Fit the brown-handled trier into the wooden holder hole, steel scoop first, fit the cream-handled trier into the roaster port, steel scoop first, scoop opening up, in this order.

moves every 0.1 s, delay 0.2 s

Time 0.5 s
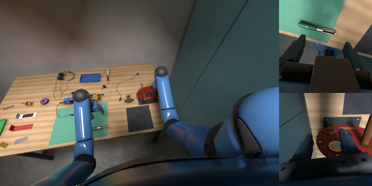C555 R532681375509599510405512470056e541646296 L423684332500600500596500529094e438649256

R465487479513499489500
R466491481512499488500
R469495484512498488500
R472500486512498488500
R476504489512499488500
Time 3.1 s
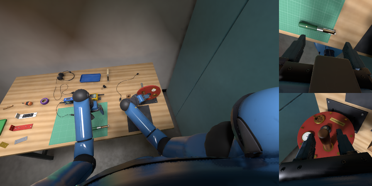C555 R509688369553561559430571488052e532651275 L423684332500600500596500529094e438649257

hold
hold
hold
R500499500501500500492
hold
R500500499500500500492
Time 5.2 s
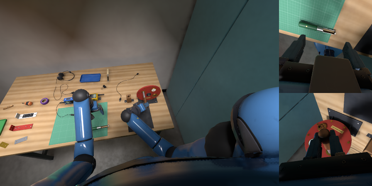C555 R512690354552558563429571494023e541654264 L423684332500600500596500529094e438649257

hold
hold
hold
R502500486
R504499473500499499500
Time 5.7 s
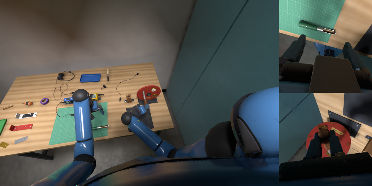C555 R512690352552558563429571493023e542654263 L423684332500600500596500529094e438649257

R503498478499495495500
R500497489497491490500
R498496495496489488500
R497495498496488487500
R497495500496487487500
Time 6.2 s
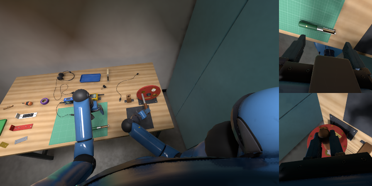C555 R513689343551554567440578483023e548654258 L423684332500600500596500529094e438649257

R497495500496487487500
R497494500496488487500
R496494502496488486500
R495494503496488486500
R495494503496488487500
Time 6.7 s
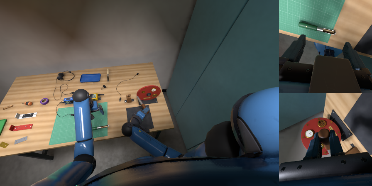C555 R511686343547548574465587466023e551654257 L423684332500600500596500529094e438649257

R495494504497488487500
R495493505497488487500
R494493506497487487500
R493493506497487487500
R493493507497488487500
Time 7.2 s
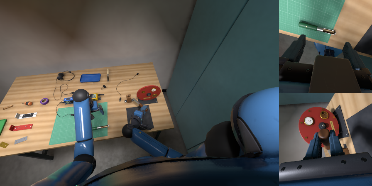C555 R508683345541542581498589455023e552654256 L423684332500600500596500529094e438649257

R493493508497488487500
R492492510497488486500
R491492510497488486500
R491492511497488487500
R491491512498488487500
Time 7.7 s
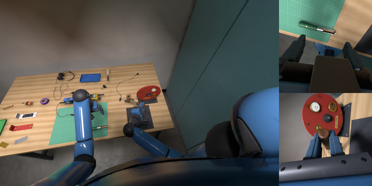C555 R503679351530538587535581453023e552654255 L423684332500600500596500529094e438649257

R490491513498487487500
R489491514498487487500
R488490516498488487500
R488490517498488487500
R488490517498487487500
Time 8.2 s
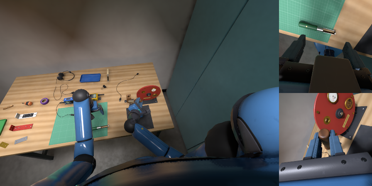C555 R498675357519536591562568460023e551654256 L423684332500600500596500529094e438649257

R487489518498487486500
R486488518498487487500
R486489519498487487500
R486489519498487487500
R486490519497487487500
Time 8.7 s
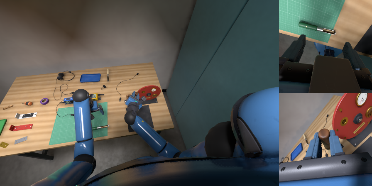C555 R491669368506537593585547475023e547654259 L423684332500600500596500529094e438649257

R486489519497488487500
R486490518498488487500
R488491517497487486500
R489492515497487487500
R490495512497488488500
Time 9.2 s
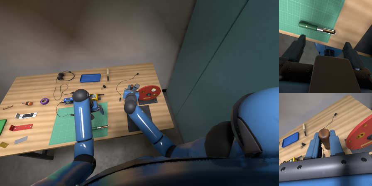C555 R483663379493543590598520498023e539653268 L423684332500600500596500529094e438649257

R492497509497489488500
R495499505498491490500
R498501502499494494500
hold
R500500500500499499500
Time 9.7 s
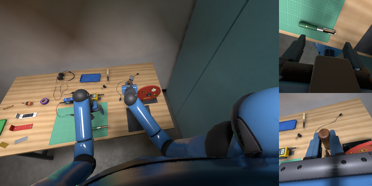C555 R479662384486549586599501516023e536652272 L423684331500600500596500529094e438649257

hold
hold
R495507504500501500500
R490514509
R490516508
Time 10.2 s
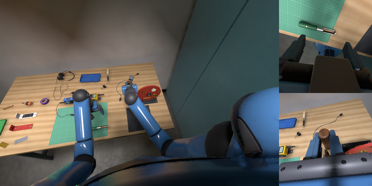C555 R479663384486549586599500517023e536652273 L423684332500600500596500529094e438649257

R494515505499500500500
R497512502
R500509500
R501507499
R501506499
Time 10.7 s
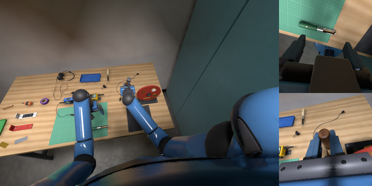C555 R475671387486550585599500516023e533651275 L423684331500600500596500529094e438649256

R500506500
R500506500
R500503500
hold
hold
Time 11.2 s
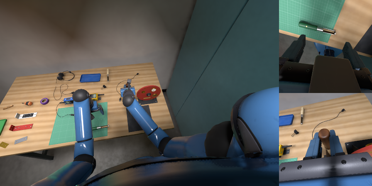C555 R475674387486550585599500516023e533652275 L423684332500600500596500529094e438649257

hold
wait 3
R500510499
R500522499
R500527499
R500526500
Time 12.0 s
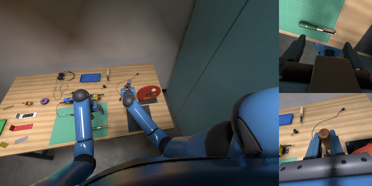C555 R475678387486550585599500516023e534652275 L423684332500600500596500529094e438649257

R500520500
R500513499
R500509499
R500507499
R500503500
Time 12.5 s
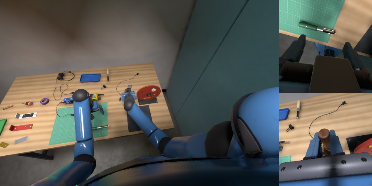C555 R475689387486550585599500516023e533651275 L423684332500600500596500529094e438649257

hold
hold
hold
R501503500499500500529
hold
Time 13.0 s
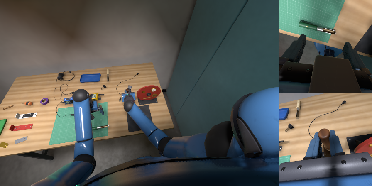C555 R475690387486550586599500516023e533651276 L423684332500600500596500529094e438649257

hold
hold
hold
hold
hold
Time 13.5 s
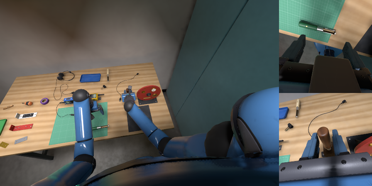C555 R475690387486550585599500516041e533651275 L423684332500600500596500529094e438649257

hold
R501495493
R503489482
R506483474500502500500
R509479471498506500500
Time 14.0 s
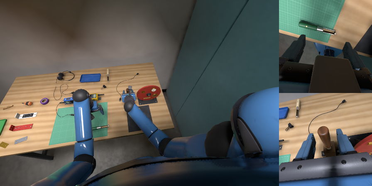C555 R475689385486550585599500516052e534652274 L423684332500600500596500529094e438649257

R514476473496510500500
R518473477495512500500
R517476483495512501500
R513482489496509501500
R508490494497506500500
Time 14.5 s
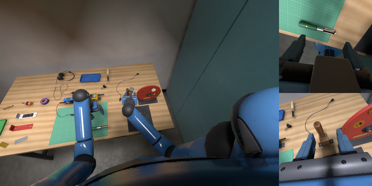C555 R482676371499555583600501501052e540653266 L423684332500600500596500529094e438649257

hold
hold
hold
R500499500
B500500502
B502498508
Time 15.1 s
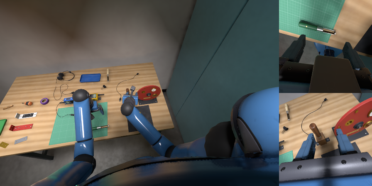C555 R485673368504558581600501494052e539653266 L423684332500600500596500529094e438649257

B503496516
B505494524
B507493533
B509491541
B510489548
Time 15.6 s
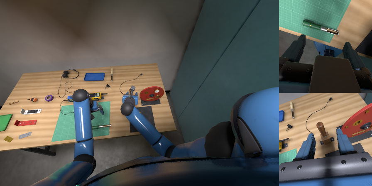C555 R485673369504558581600501494052e539653266 L423684332500600500596500529094e438649257

B511488554
B512487560
B514485566
B515484571
B516484575
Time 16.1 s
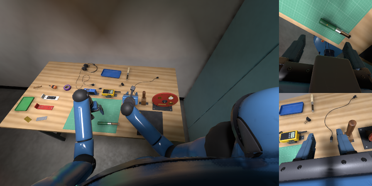C555 R485673369505558581600501493052e539653266 L423684332500600500596500529094e438649257

B517483577
B517482579
B517483580
B517483581
B517483580
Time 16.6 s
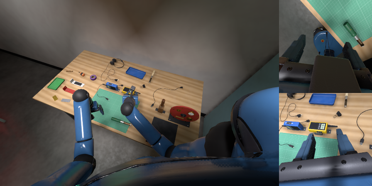C555 R485673368505558581600501493052e540653264 L423684331500600500596500529094e438649257

B517483578
B516483575
B515484573
B514485568
B513486563
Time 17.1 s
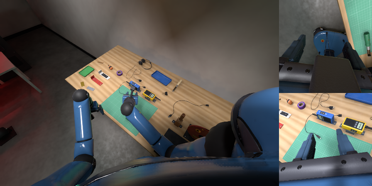C555 R485673368505558581600501493052e540653264 L423684331500600500596500529094e438649257

B512487557
B511489550
B509490543
B507492536
B506494528
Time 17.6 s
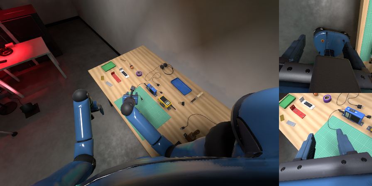C555 R485673368505558581600501493052e540653265 L423684332500600500596500529094e438649257

B504496520
B502497511
hold
hold
hold
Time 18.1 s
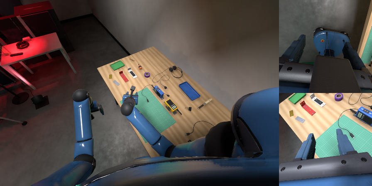C555 R485673368505558581600501493052e539653266 L423684332500600500596500529094e438649257

hold
hold
R514498502498502501500
R530496503496505502500
R543495504494507503500
R550494505493509504500
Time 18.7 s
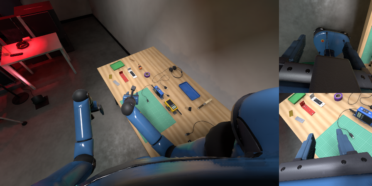C555 R488672369505559581600502492052e540653266 L423684332500600500596500529094e438649257

R552493505493509504500
R552493505493509504500
R552493505492509504500
R552493505492509503500
R552493505493509503500
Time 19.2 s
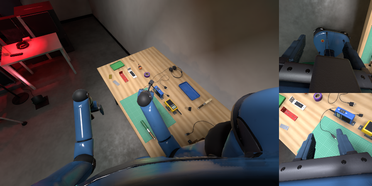C555 R514669372512570571597507476052e544654264 L423684332500600500596500529094e438649257

R552493505493509504500
R552492505492509504500
R552493505492509504500
R551493505493509504500
R551493505493508503500
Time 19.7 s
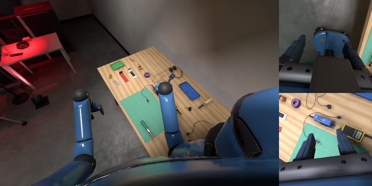C555 R546665375517581556590510458052e545653272 L423684332500600500596500529094e438649257

R551493505492508503500
R552493504492508504500
R552492504493508504500
R551492505493508503500
R551492505493507503500
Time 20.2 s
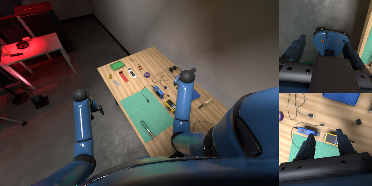C555 R572662377517589542583510445052e551650284 L423684332500600500596500529094e438649257

R551492505494507503500
R550492505494507503500
R550492504494507503500
R551492504495507503500
R551492505495507503500
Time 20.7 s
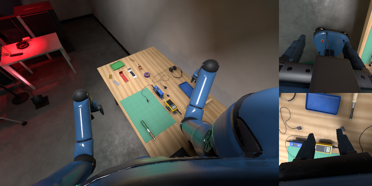C555 R603657380515595527573507432052e567640302 L423684332500600500596500529094e438649257

R551491505495507503500
R551491505495507502500
R551492505495506502500
R550492505495506502500
R548491505496506501500
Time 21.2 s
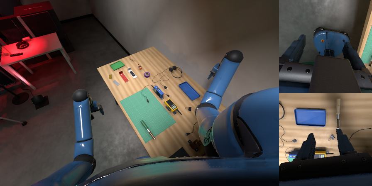C555 R628653383513598516564505423052e581628312 L423684332500600500596500529094e438649257

R544492505497506501500
R533494504498504501500
R522496502499503500500
R510498502
hold
